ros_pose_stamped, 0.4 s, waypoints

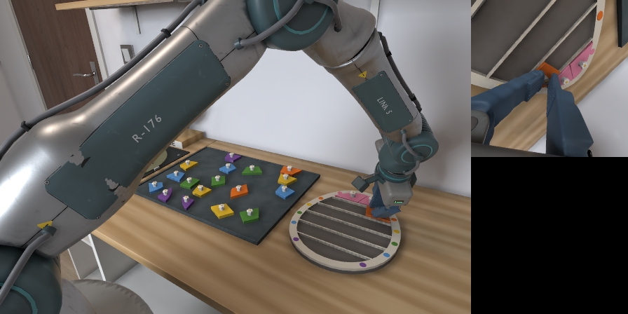R 682 262 35, 16 41 -90, 29 85 44, 11. Base. Camera 226 -283 496, 19 88 -43, 97 -24 -7
pose: {position: {x: 0.6824, y: 0.2622, z: 0.0351}, orientation: {x: 0.163, y: 0.961, z: 0.220, w: 0.047}}
gripper: {position: 0.0109}
base: {forward: 0.0000, left: 0.0000, turn_left: 0.000}

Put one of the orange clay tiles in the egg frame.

pose: {position: {x: 0.6829, y: 0.2610, z: 0.0385}, orientation: {x: 0.163, y: 0.961, z: 0.218, w: 0.045}}
gripper: {position: 0.0259}
base: {forward: 0.0001, left: -0.0001, turn_left: 0.000}
